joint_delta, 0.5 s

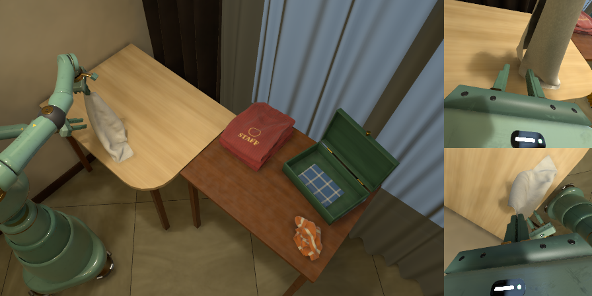R joints 87 -11 -91 38 112 -94 122, 568 63 369, 15 6 -99, -68 -72 -15, 2. L joints 7 16 -36 88 -12 -33 51, 497 115 152, 85 -22 -48, -26 -97 0, 35. Torso joints 513. Base. Camera 131 -1100 1615, 42 34 -84, 65 -76 2

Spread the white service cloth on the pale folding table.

R490474548396550480423498 L531529476501561491482500
